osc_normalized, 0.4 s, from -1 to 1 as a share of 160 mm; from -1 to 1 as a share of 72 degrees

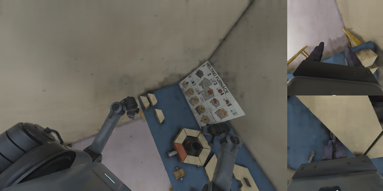R 536 -278 16, 0 0 -100, -40 92 0, 13. L 344 223 71, 0 0 -100, 94 34 0, 70. Base. Camera 209 35 878, 34 24 -91, 58 -81 0

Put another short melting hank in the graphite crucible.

[0.013, 0.019, 0.405, 0.012, -0.025, -0.010, 0.87, 0.000, 0.000, 0.000, 0.000, 0.000, 0.000, -0.49, 0.000, 0.000, 0.000]
